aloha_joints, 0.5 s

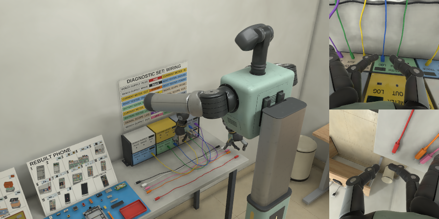R joints 71 23 -126 106 -74 -19 156, 288 -228 67, -19 -34 -92, 90 30 -30, 18, tips 0 -19 145, 23 103 129, 0 17 147, -23 103 129. L joints 75 21 -110 89 -55 -22 63, 528 64 111, 20 -8 -98, 4 100 -7, 23, tips 0 21 145, 23 -103 129, 0 -20 146, -23 -102 129. Torso joints 925. Base. Camera -779 1056 1299, 72 -48 -50, -57 -82 -3
[1.309, 0.368, -1.924, 1.553, -0.955, -0.389, 1.093, 0.18, 0.000, 0.021, 0.145, 0.023, -0.103, 0.129, 0.000, -0.020, 0.146, -0.023, -0.102, 0.129, 1.245, 0.408, -2.199, 1.845, -1.299, -0.326, 2.731, 0.15, 0.000, -0.019, 0.145, 0.023, 0.103, 0.129, 0.000, 0.017, 0.147, -0.023, 0.103, 0.129, 0.925, 0.000, 0.000, 0.000]

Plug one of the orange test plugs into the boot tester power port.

[1.356, 0.585, -1.882, 1.849, -1.137, -0.477, 1.533, 0.14, 0.000, 0.019, 0.145, 0.023, -0.103, 0.129, 0.000, -0.017, 0.147, -0.023, -0.103, 0.129, 1.247, 0.409, -2.198, 1.848, -1.300, -0.325, 2.732, 0.15, 0.000, -0.019, 0.145, 0.023, 0.102, 0.129, 0.000, 0.017, 0.147, -0.023, 0.103, 0.129, 0.923, 0.000, 0.000, 0.000]
